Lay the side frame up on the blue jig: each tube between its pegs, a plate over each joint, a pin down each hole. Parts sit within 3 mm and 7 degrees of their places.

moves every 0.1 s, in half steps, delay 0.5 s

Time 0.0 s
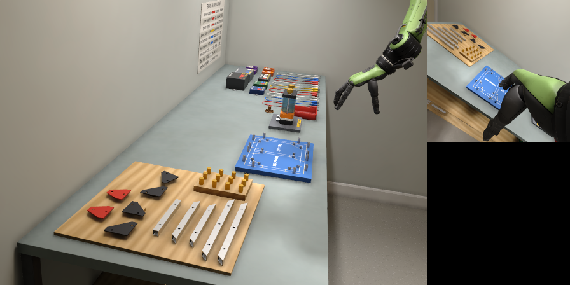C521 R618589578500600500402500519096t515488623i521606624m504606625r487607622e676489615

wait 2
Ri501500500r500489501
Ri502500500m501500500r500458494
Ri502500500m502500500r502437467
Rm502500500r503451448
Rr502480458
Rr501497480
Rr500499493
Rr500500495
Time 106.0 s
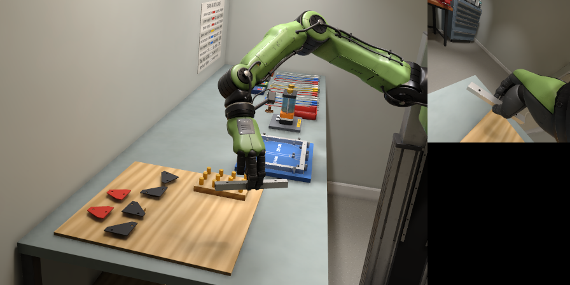C521 R528602465507600497515496401010t515535624i523559625m506559625r490543556e562531541

R499498502 B500500428
B500500430
B500500436
B500500446
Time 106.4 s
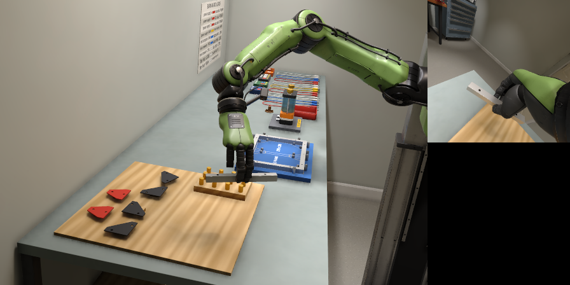C521 R521602477507600496507496400010t515535624i523560625m506559625r490543556e561531550

B500500459
R502500496 B500500476
R502500494 B499500491
R503500493 B493500501
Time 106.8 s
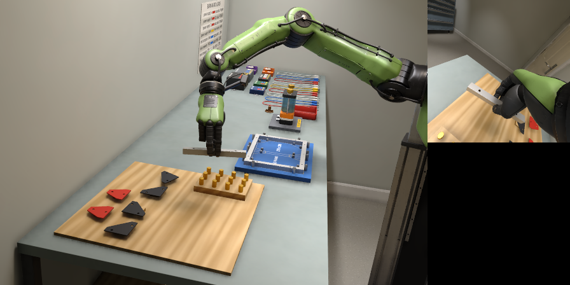C521 R507602512506600495487496401010t514535624i523559625m506559625r490543556e561531575

B483500504
B473500505
B463500505
R502496505 B455500505
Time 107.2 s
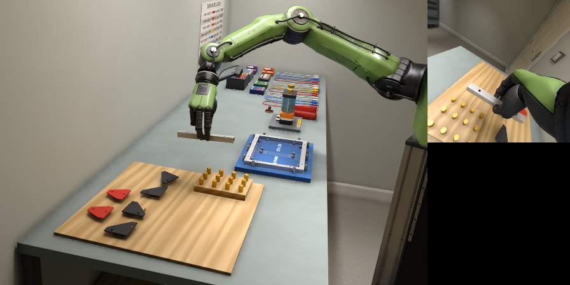C521 R502602535505600494474495403010t514535624i523559625m506559625r490543556e564531591

B447500507
B441499508
B435499508
B432499507
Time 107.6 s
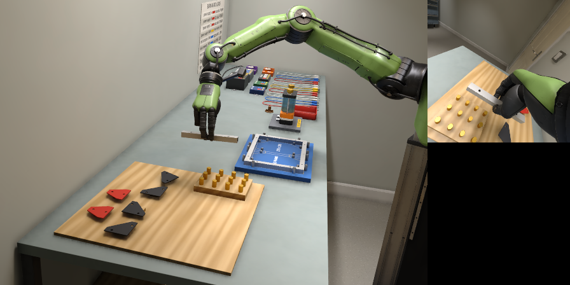C521 R506603538506600494475496403010t514535624i523559625m506559625r490543556e568531595

B429500507
B428499508
B428499509
B431499508
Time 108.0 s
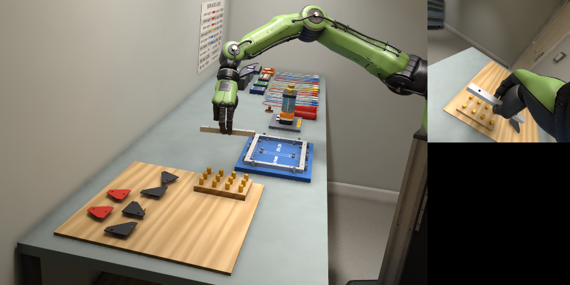C521 R520602551506600494477496403010t514535624i523559625m506559625r490543556e581531609

B435500506
B439500506
Rt502519493 B445500507
B452500507
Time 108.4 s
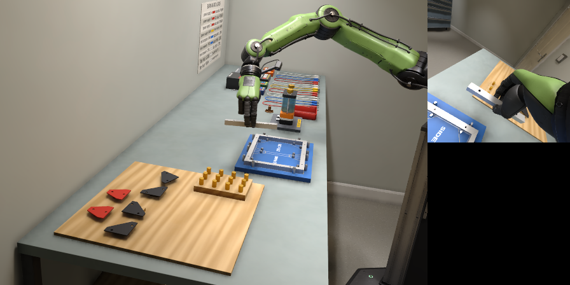C521 R538602570506600494479496402010t514535624i523559625m506559625r490543556e598531629

B461500505
B470500504
B480500503
B490500502
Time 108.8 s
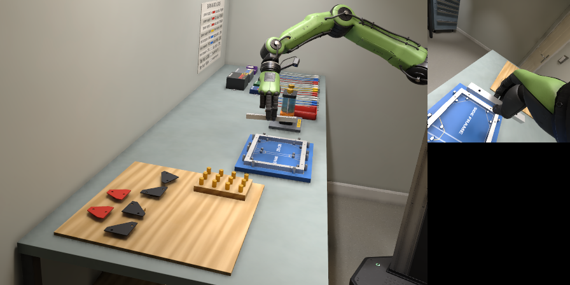C521 R556602589506600494481495402010t514535624i523559625m506559625r490543556e614531649

hold
hold
hold
hold
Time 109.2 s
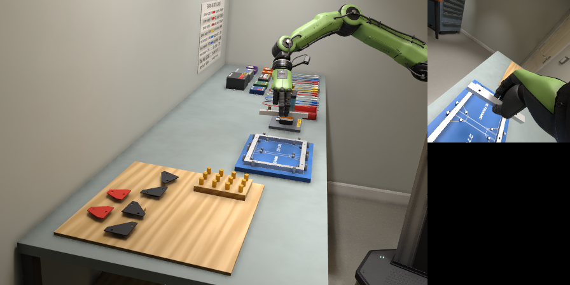C521 R566602600506600494483495402010t514535624i523559625m506559625r490543556e623531661

hold
hold
hold
R500502500
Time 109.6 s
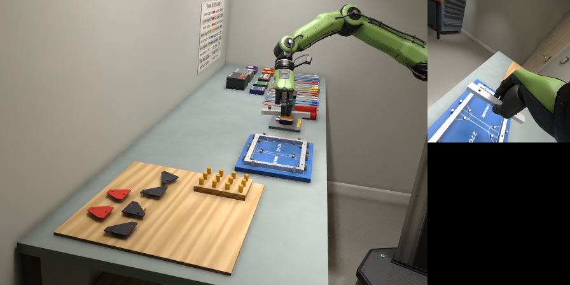C521 R568602601506600494483496402010t514535624i523559625m506559625r490543556e625531663

R500510500e500512500
R500528500e500528500
R500544500e500542500
R500554500e500546500
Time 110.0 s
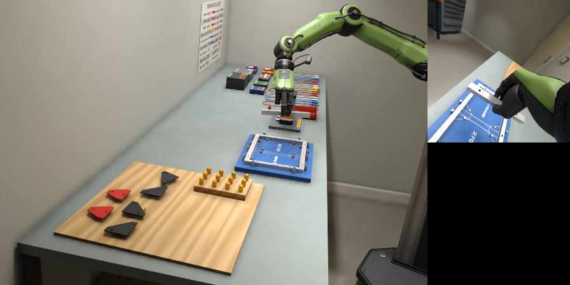C521 R568602601506600494483496402010t514535624i523559625m506559625r490543556e625531663

R501556498e500548500
R501550498e500548500
R500546500e500546500
R498540499e500544500
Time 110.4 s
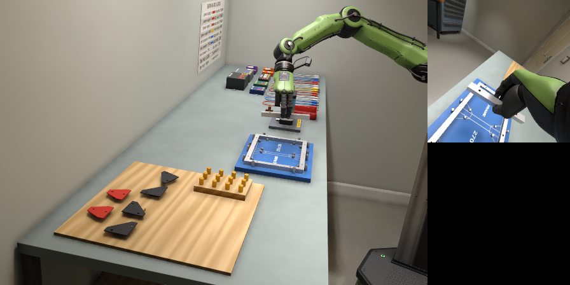C521 R568605602506600494483496402010t514535624i523559625m506559625r490543556e625534663

R498528499e501536498
hold
hold
hold
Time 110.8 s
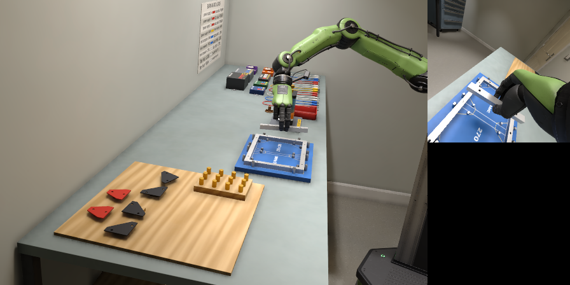C521 R568616601506600495483496402010t514535624i523559625m506559625r490543556e624544663

hold
hold
R498512504500502500500
R496524505502504501500
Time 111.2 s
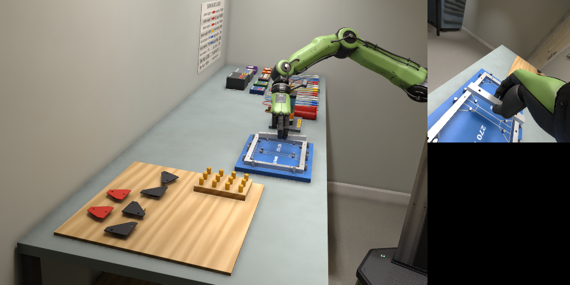C521 R568623601506600495483496402010t514535624i523559625m506559625r490543556e625551663

R492532508504506502500
R492530508502506501500
R495522507501506503500
R498514504
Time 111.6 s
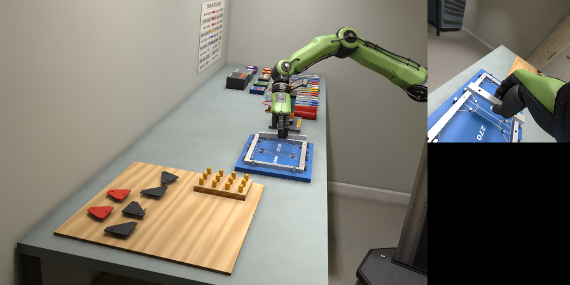C521 R568622601506600495483496402010t514535624i523559625m506559625r490543556e625551663

R499506502
hold
hold
hold
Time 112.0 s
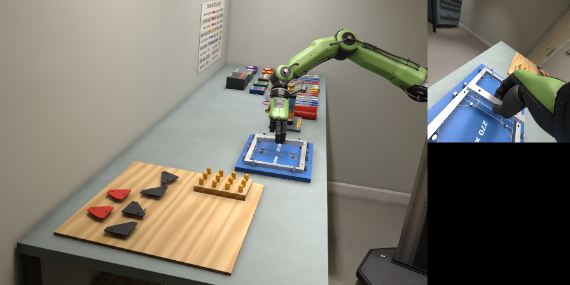C521 R566628603505600496479497402010t514535624i523559625m506559625r490543556e624553663

hold
hold
hold
R500506496502500501500
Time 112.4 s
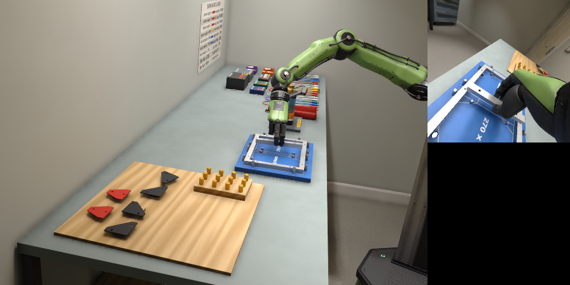C521 R566630604504600496478497403010t514535624i523559625m506559625r490543556e623553663

R500514494503500503500
R500522494505500504500
R501526498505502504500
R500526500506502502500
R500522500506500502500
R501516498
R501512498503500503500
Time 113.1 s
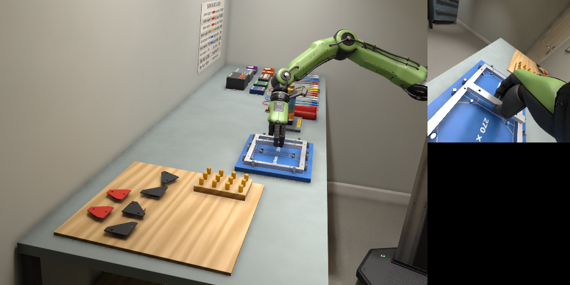C521 R566631603503600497478498403010t514535624i523559625m506559625r490543556e623553662

R501512498
hold
hold
hold
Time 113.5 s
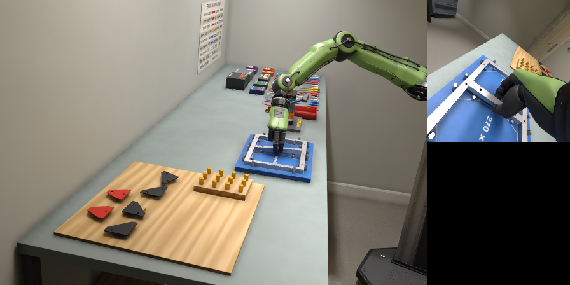C521 R566636603501600501477501403010t514535624i523559625m506559625r490543556e623554660

hold
hold
hold
hold
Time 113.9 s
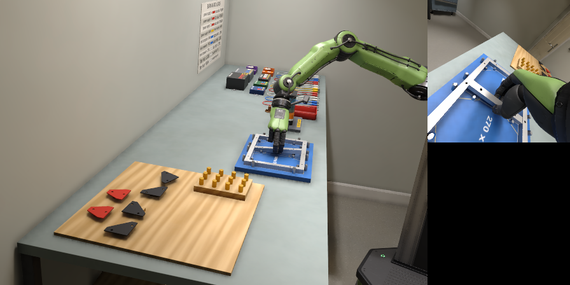C521 R566636603499600502477502403009t514534624i523558624m506559624r490543556e623554659

hold
hold
R502508501501500498500
R502506501
R499506502
R497506501
hold
R496506500502500501500
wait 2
R497504501
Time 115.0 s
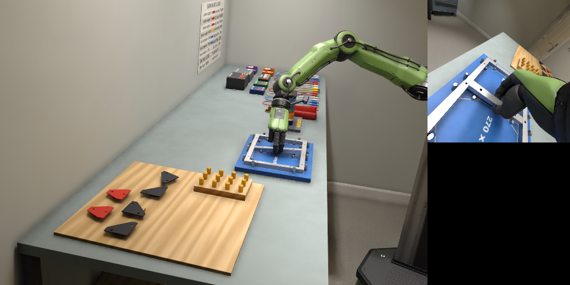C521 R566636603500600502477502403009t514534624i523558624m506559624r490543556e623554659

hold
R500504500
hold
R502504501
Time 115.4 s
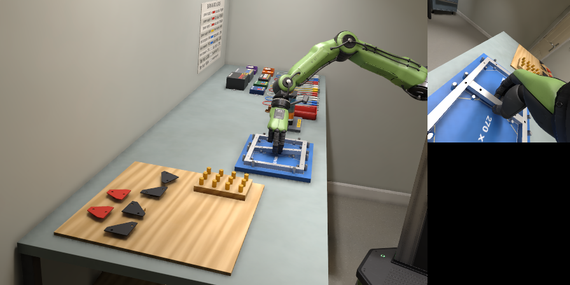C521 R565637603499600503477503403010t515534624i523559625m506559625r490543556e623554658

R504502500
R504502500498500499500
hold
hold
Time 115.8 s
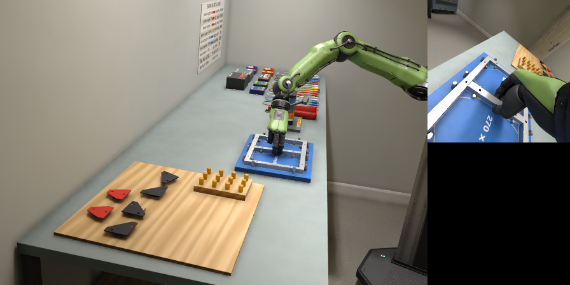C521 R565638603499600503477503403010t515534624i523559625m506559625r490543556e623554658

hold
Rt503521493m500492497
hold
hold
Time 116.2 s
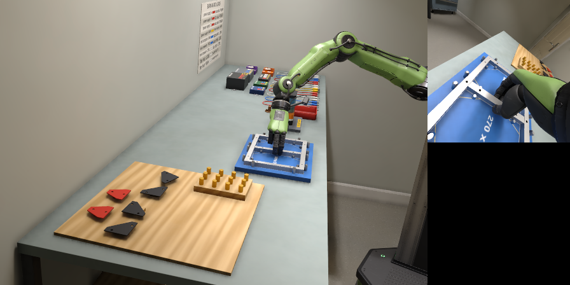C521 R566638603499600503477502403010t514534624i523559625m506559625r490543556e623554659

R500502500
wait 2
Rt502515494i499493497m500493497
Rt500505498i500497499m500498499
Rt500499500i500501500m500501500
Rt500498500i500502500m500502500
Rt500497500i500504500m500503500
Rm500503500
hold
R500494500i500502500m500502500
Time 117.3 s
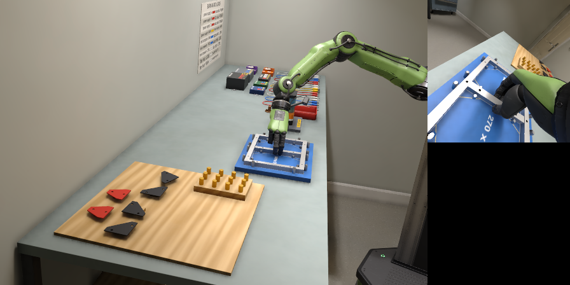C521 R566638603499600502477502403010t515534624i523559625m507559625r490543556e623554659

R500486500499500497500i500502501
R498476499495500496500t500499500r500499502
R500470500494500498500r500498506
R499460502493498495500r500497507
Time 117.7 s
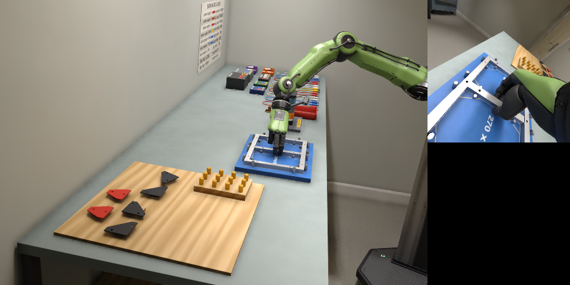C521 R566638603499600502477502403015t515531624i523562624m506562625r490543556e623554659

R499452502494498493500r500498506
R500454500496498494500r500499504
R500462500498498495500r500500503
R500478500
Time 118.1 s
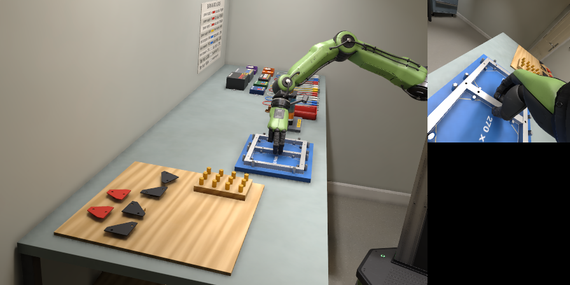C521 R566635603501600501477501403019t515530624i523564625m506564625r490543556e623554660

Ri501500500
hold
hold
Rt501499501i500502501
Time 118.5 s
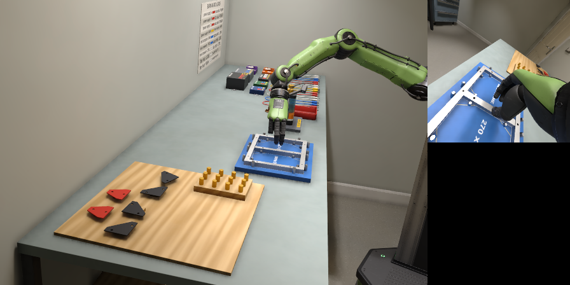C521 R566627603505600497478498402019t514530624i523564625m506564625r490540564e624552662

Rt500490502i499512502m499493496
Rt500476502i498527502m499480476
Rt500466500i495533499m500479459
Rt500469497i495528496m501490460
Ri494515496m501499479
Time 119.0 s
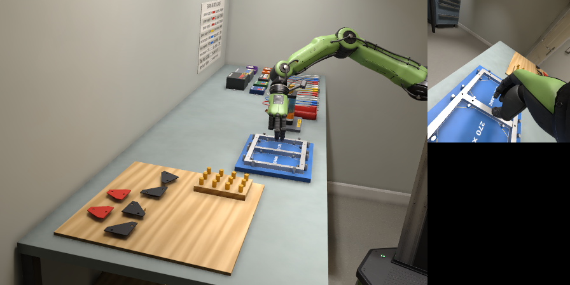C521 R566624603506600497479498402019t514530624i524564625m506564625r490540566e624551661

Ri496506498m500500493
Rm500501496
Rt501499500m500501496
B502500500
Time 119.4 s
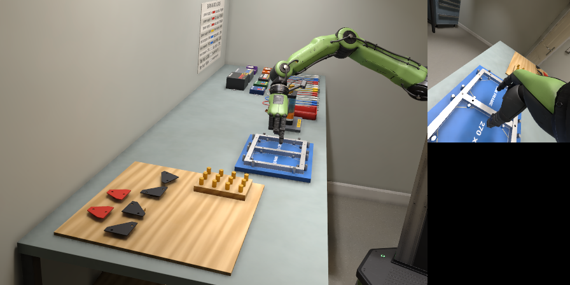C521 R566624603506600497479498402054t515500626i521596627m506542591r490540566e624551661

B508500500
B516500500
B525500500
B534500500
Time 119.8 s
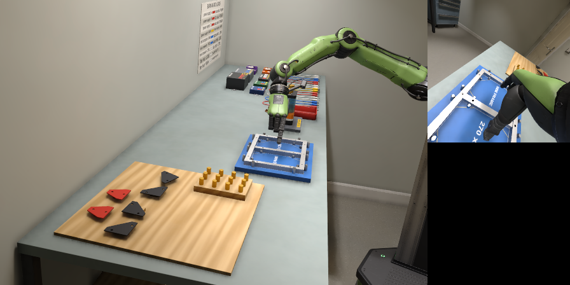C521 R566624603506600497479498402071t515488623i516605624m506543576r490540566e624551661

B542500501
B549500501
B555500501
B561500500
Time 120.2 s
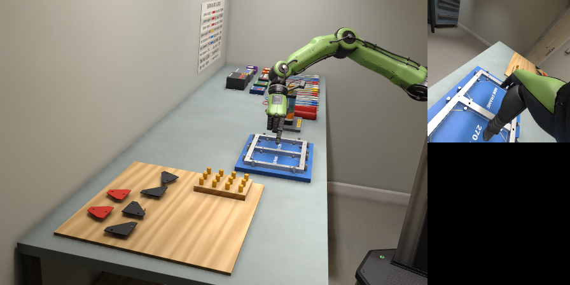C521 R563624599506600497479498402071t515488623i516604624m506544574r490540566e622551659

B565500500
B569500500
B572500501
B574500501
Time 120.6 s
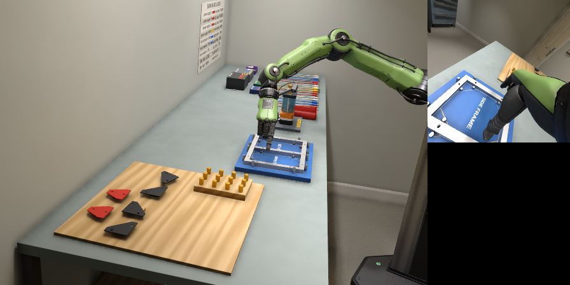C521 R553624584506600497479498402071t515488623i516604624m506544574r490540566e613551645

B574500501
B573500501
B571500501
B568500501
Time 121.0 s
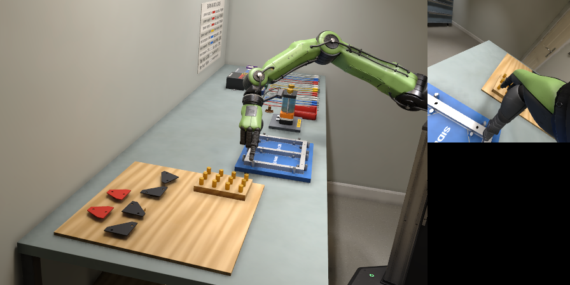C521 R538624561506600497479498402071t515488623i516604624m506544574r490540566e598551623

B565500500
B560500500
R502498501 B555500500
B548500501
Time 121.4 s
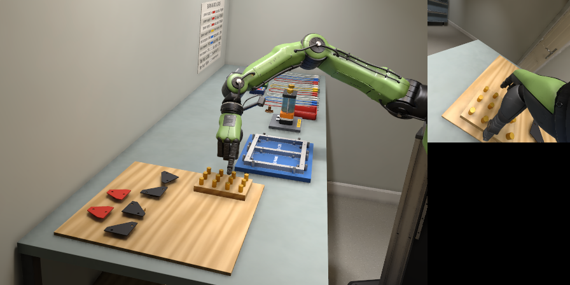C521 R520624535506600497479498402071t515488623i516604624m506544574r490540566e580551597

B541500501
B532500501
B524500500
B516500500
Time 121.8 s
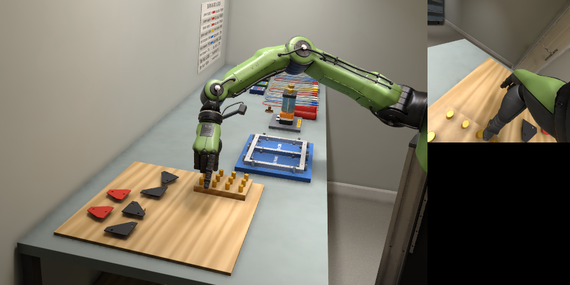C521 R505624513506600497479498402071t515488623i516604624m506544574r490540566e565551575

hold
hold
hold
hold
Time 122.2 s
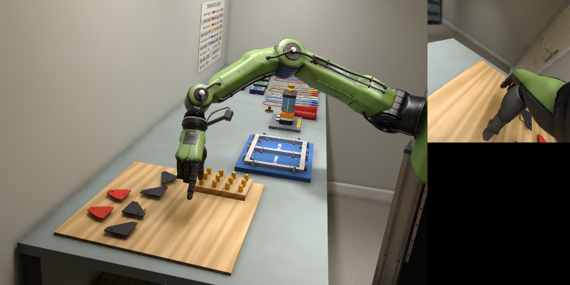C521 R496624499506600497479498402071t515488623i516604624m506544574r490540566e555551560

hold
hold
hold
hold
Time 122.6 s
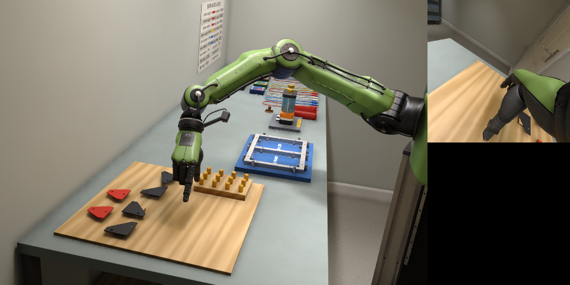C521 R495624497506600497479498402071t515488623i516604624m506544574r490540566e553551556

R491502516499504497500t499509501i499493501
R481506531498508495500t499513501i499488501
R468508552496514494500t500514501i500488500
R462510566497518492500i500493498
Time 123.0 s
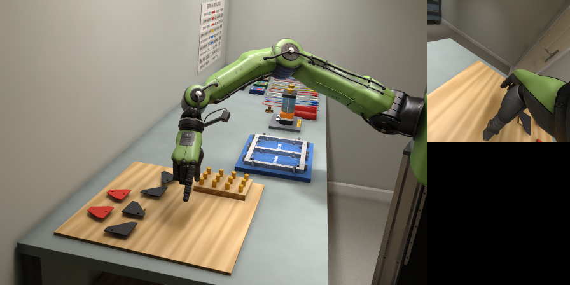C521 R495624497506600497479498402071t515488623i516604624m506544574r490540566e553551556

R457510577497522492500i500491488
R458510584497524492500t500500497i500495492
R461510588497526492500t500505493i500497493
R462512590497526492500t500504492i500498495
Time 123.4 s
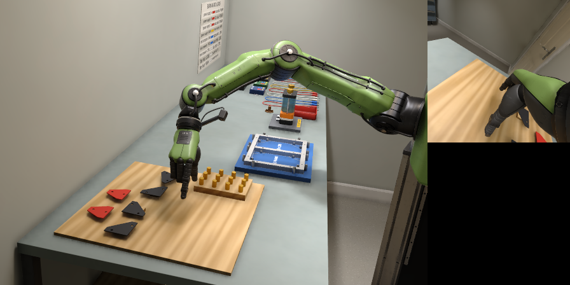C521 R493625501508600496476498403057t515497624i515594626m506544574r490540566e552553558

R469516589499526493500t500503493
R475524585500524494500t500504493i500500499
R486532564502518494500t500505499i501496499m500500499
R495534539503512497500t499501498i500500499m500499500
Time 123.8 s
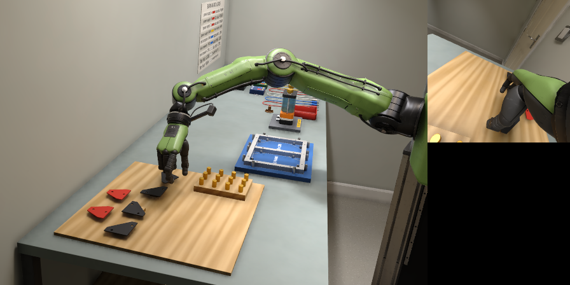C521 R484627518513599491460497408044t515505624i515584617m506544574r490540566e551559564

R499526519t500502500i500497499m500499500
R502518510t500500497i500502500m500500501
Ri500502500
R500502500
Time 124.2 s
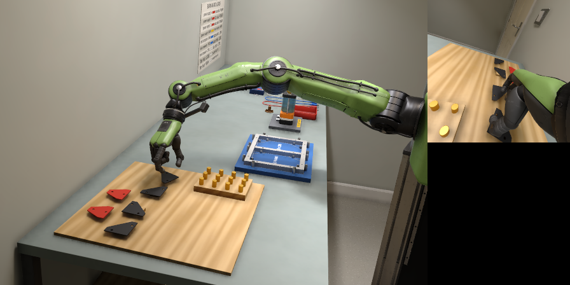C521 R478631536516598487444498417037t516511614i515582613m506544574r490540566e551566571

hold
hold
hold
hold
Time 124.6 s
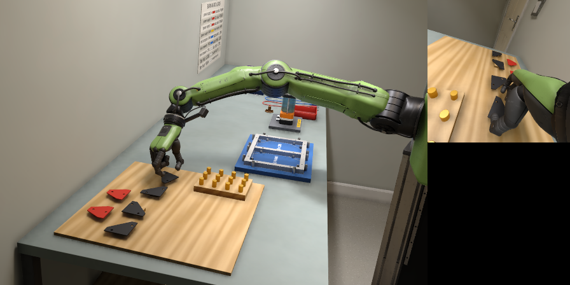C521 R478636540517598487441500419034t515513613i515580612m506543574r490540566e551569573

hold
R500510500500502500500
R500520500502502501500
R502524501502502501500
R501518498501502503500
R500512500
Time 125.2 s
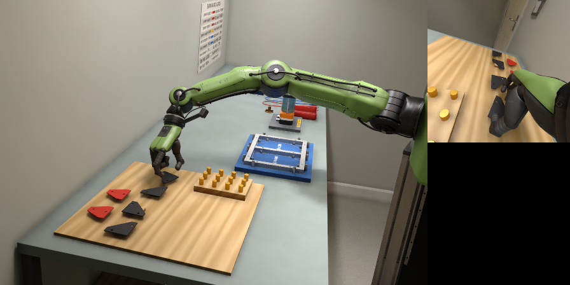C521 R478636540516598488441500419035t515512612i515582612m506544575r490540566e551569573

R500506500
hold
hold
Rt501504495i501496495
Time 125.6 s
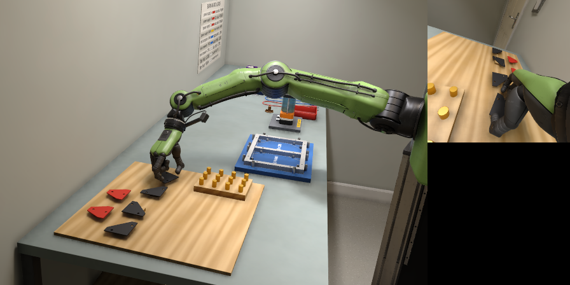C521 R478640540516598488440500420035t515512612i515582612m506544575r490540566e551570574

Rt500502500i500497500m500500499
Rt500504500i500495500m500500497r500500497
Rt500504499i500496499
Rt500499500i500501500m500500501r500500501
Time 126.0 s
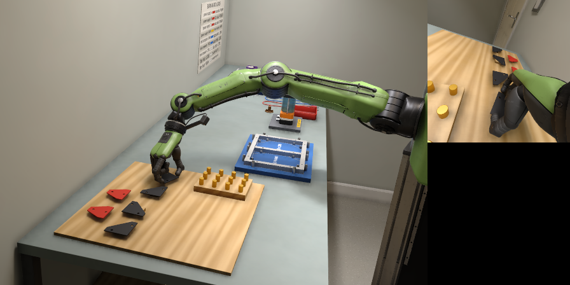C521 R478641540515598488440500420035t515512612i515582612m506544575r490540566e551570574

Rt499500500i500500499m500500501r500500501
Rt500501499i500499498m500500497r500501498
Ri500497498m500500497r500500497
R500500500m500500497r500500497
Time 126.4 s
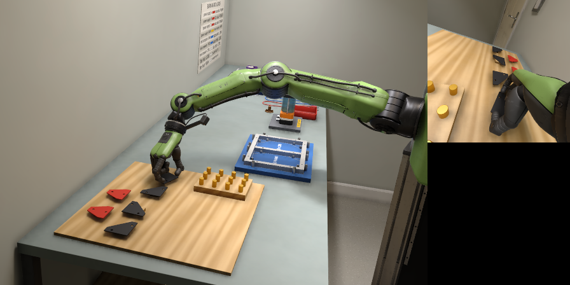C521 R478641540515598488440500420029t516516610i516577611m506544573r490540564e551570574

Rt501498498i500502499m500500504r500499504
hold
hold
Ri500501500
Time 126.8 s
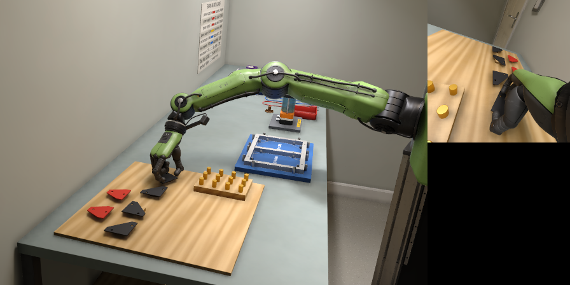C521 R478641540515598488440500420027t515518609i516576608m506544571r490541563e551570574

hold
R500498500
R500490500501500498500
R500480500501498498500
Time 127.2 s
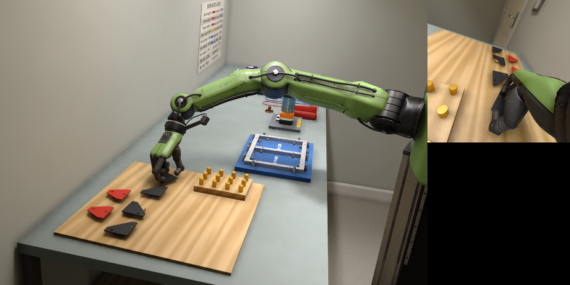C521 R478641540515598488440500420029t516516607i516577607m506543574r490540566e551571574

R501472498499498497500
R501466498497498497500
R500460500500498496500
R500460500500498496500
R500474500499498497500
hold
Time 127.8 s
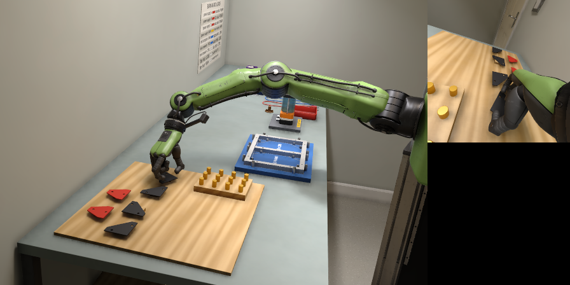C521 R478639540516598489440500420029t516516607i516577607m506544574r490540566e551570574

hold
hold
Rt499496504i499504505
hold
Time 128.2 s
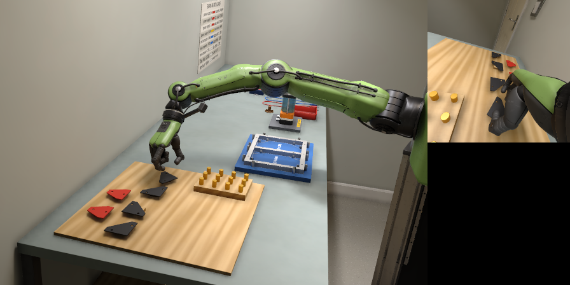C521 R478632540519597488442501419029t516516607i516577607m506544574r490540566e551568572

hold
hold
hold
hold
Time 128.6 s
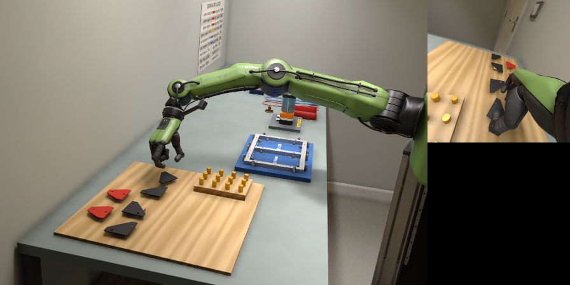C521 R478630540519597488442501419029t516516607i516578608m506544574r490540566e551568572

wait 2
R499508497498506499500
R497516497496512498500
R494522498495516496500
R494522498497516497500e501506509
R496518498496514498500
R499510497498508499500
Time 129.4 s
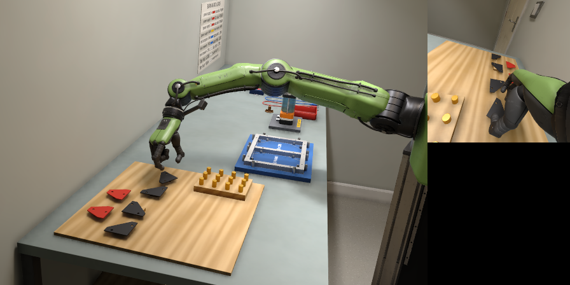C521 R478631540519597487442501419035t516512611i515581612m506544574r490540566e551568572

hold
hold
hold
hold
